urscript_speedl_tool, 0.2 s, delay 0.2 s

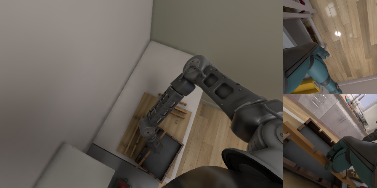R 75 852 -13, -19 96 -18, 75 3 -67, 6, tips 15 37 125, 24 58 125, 6 58 125, -10 43 57. L 178 811 -538, -24 32 -92, 8 -94 -34, 96, tips 15 12 123, 21 -106 124, 4 -106 125, -13 -107 122. Base. Head -35 69. Camera 969, 0 93 37, 100 0 0

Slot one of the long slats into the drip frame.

speedl(in_tool([0.001, 0.003, 0.007, -0.01, -0.01, -0.04]), a=5) # right
rq_move(255) # right
set_thumb([0.000, 0.000, 0.000]) # right
set_index([0.000, 0.000, 0.000]) # right
set_middle([0.000, 0.000, 0.000]) # right
set_ring([0.000, 0.000, 0.000]) # right
speedl(in_tool([0.000, 0.000, 0.000, 0.00, 0.00, 0.00]), a=5) # left
rq_move(0) # left
set_thumb([0.000, 0.000, 0.000]) # left
set_index([0.000, 0.000, 0.000]) # left
set_middle([0.000, 0.000, 0.000]) # left
set_ring([0.000, 0.000, 0.000]) # left
set_base([0.000, 0.000, 0.00])
set_head([0.00, 0.00])
